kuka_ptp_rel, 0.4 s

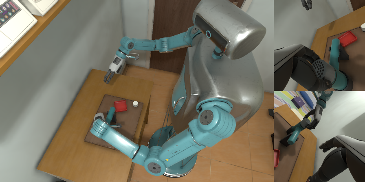R joints 34 31 -27 104 59 -68 -37, 508 -143 267, 30 6 -95, 38 91 18, 96, tips 15 -12 123, 21 106 124, 4 106 125. L joints 36 21 -27 83 53 -74 -35, 515 146 176, 0 0 -100, -53 85 0, 49, tips 16 -13 125, 22 -78 125, 3 -78 125. Torso joints 449. Base. Camera 274 527 1107, 7 -57 -82, -99 -12 0

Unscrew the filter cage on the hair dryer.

L: PTP_REL {A1 -8.66, A2 -7.56, A3 2.44, A4 12.52, A5 -36.14, A6 -3.49, A7 43.54}
L: GRIP(34.3)
